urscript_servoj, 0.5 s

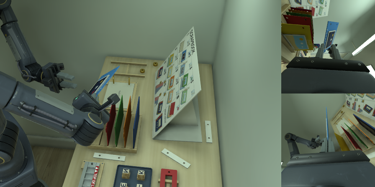R joints 37 -4 -5 122 57 73 101, 369 -261 257, 56 75 -35, 37 -61 -70, 1. L joints 18 54 28 130 110 62 -105, 392 -68 187, 32 -92 21, -7 20 98, 26. Torso joints 465. Base. Camera -22 -952 966, 49 57 -66, 77 -64 2
servoj([0.6537, -0.0770, -0.0944, 2.1331, 0.9999, 1.2740, 1.7679]) # right
rq_move(252) # right
servoj([0.3188, 0.9463, 0.4904, 2.2653, 1.9282, 1.0801, -1.8262]) # left
rq_move(195) # left
set_torso([0.465])
set_base([0.000, 0.000, 0.0000])

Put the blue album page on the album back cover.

servoj([0.6964, 0.0731, -0.1467, 2.1295, 1.0767, 1.4189, 1.9241]) # right
rq_move(254) # right
servoj([0.2712, 0.9637, 0.5102, 2.2345, 1.9833, 1.0625, -1.8382]) # left
set_base([0.000, 0.000, 0.0003])
